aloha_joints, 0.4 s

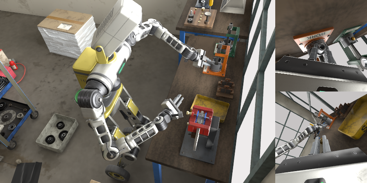R joints 15 22 -43 105 -88 32 -17, 398 80 926, 27 96 -6, 66 -23 -72, 11. L joints 23 69 -47 96 14 -51 37, 499 500 831, 64 42 -64, 1 84 55, 21. Torso joints 418. Base. Camera 550 -742 1989, -29 58 -76, 94 34 -10
[0.397, 1.212, -0.817, 1.672, 0.244, -0.886, 0.648, 0.19, 0.256, 0.378, -0.744, 1.841, -1.544, 0.552, -0.301, 0.10, 0.418, 0.000, 0.000, 0.000]

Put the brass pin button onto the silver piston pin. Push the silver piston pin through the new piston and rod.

[0.402, 1.209, -0.816, 1.666, 0.248, -0.885, 0.641, 0.37, 0.256, 0.378, -0.743, 1.840, -1.543, 0.552, -0.302, 0.00, 0.418, 0.000, 0.000, 0.000]
